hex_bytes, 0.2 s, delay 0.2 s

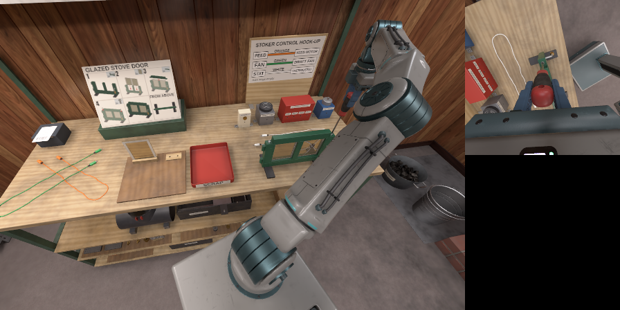R 446 424 627, 1 100 -1, -6 -1 -100, 31. Base. Head -28 50. Camera 777, 0 77 64, 100 0 0

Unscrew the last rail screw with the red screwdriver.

7FD7F87FF80E7EE2A9CEF800800800800800
